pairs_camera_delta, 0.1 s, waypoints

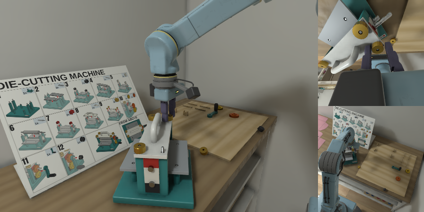R 20 30 516, 3 95 32, 55 -28 79, 30. Base. Camera 336, -3 -95 -32

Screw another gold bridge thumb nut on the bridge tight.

position x=+12 y=+0 z=-2 rotation rx=-1.7 ry=-46.4 rz=-15.5 grip=-1 | base forward=+0 left=+0 turn_left=+0.1
